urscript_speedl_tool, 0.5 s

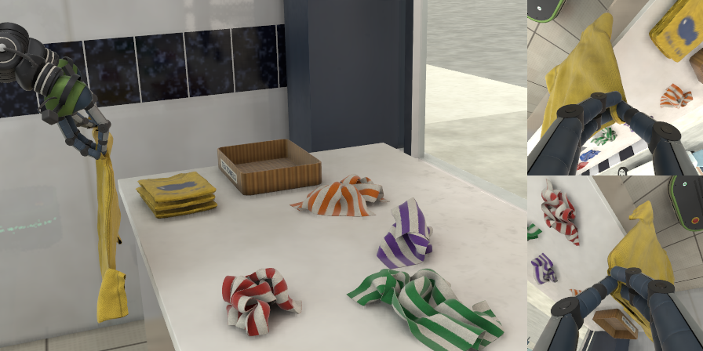R -338 327 1253, 33 92 20, -93 29 20, 0, tips 0 -5 146, 12 4 147, -12 6 147. L -417 327 1502, 43 90 0, 53 -25 81, 0, tips 0 6 145, 12 -1 146, -12 -6 147. Base. Camera 644, -2 30 95, 100 5 0

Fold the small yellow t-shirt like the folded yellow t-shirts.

speedl(in_tool([0.005, 0.006, 0.018, 0.00, 0.00, 0.00]), a=5) # right
rq_move(255) # right
set_thumb([0.000, 0.000, 0.000]) # right
set_index([0.000, 0.000, 0.000]) # right
set_middle([0.000, 0.000, 0.000]) # right
speedl(in_tool([0.008, -0.005, 0.019, 0.00, 0.00, 0.00]), a=5) # left
rq_move(255) # left
set_thumb([0.000, 0.000, 0.000]) # left
set_index([0.000, 0.000, 0.000]) # left
set_middle([0.000, 0.000, 0.000]) # left
set_base([0.000, 0.000, 0.000])
